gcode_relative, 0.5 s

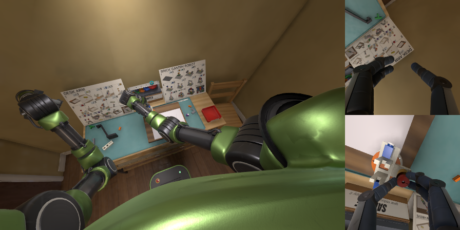R 624 33 116, -1 2 -100, -43 90 2, 16, tips 0 -18 144, 12 15 145, -12 17 146. L 633 444 422, 63 21 -75, 40 74 54, 36, tips 0 27 145, 12 -26 146, -12 -26 146. Base. Camera 96 -21 891, 47 -17 -87, -33 -94 0

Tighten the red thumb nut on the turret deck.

T1 G91 G1 X0.2 Y-0.7 Z-0.9 A-0.1 B-0.1 C-24.1 S1.8
T2 G91 G1 X0.0 Y0.0 Z0.0 A0.0 B0.0 C0.0 S36.3
